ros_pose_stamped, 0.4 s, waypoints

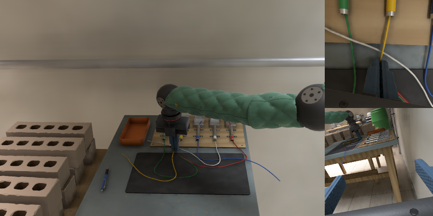R 474 -50 931, 56 83 -7, 83 -56 -3, 110. L 776 743 844, 11 -14 -98, -77 -64 0, 2. Camera -309 1452 1544, 79 -48 -39, -54 -84 -5
right_pose: {position: {x: 0.4737, y: -0.0502, z: 0.9308}, orientation: {x: -0.651, y: -0.336, z: -0.597, w: 0.328}}
right_gripper: {position: 0.1100}
left_pose: {position: {x: 0.7758, y: 0.7428, z: 0.8443}, orientation: {x: 0.902, y: -0.422, z: 0.082, w: 0.040}}
left_gripper: {position: 0.0016}

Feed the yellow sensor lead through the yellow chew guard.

right_pose: {position: {x: 0.4739, y: -0.0503, z: 0.9307}, orientation: {x: -0.651, y: -0.336, z: -0.597, w: 0.328}}
left_pose: {position: {x: 0.8042, y: 0.7045, z: 0.8436}, orientation: {x: 0.925, y: -0.367, z: 0.087, w: 0.034}}
left_gripper: {position: 0.0000}
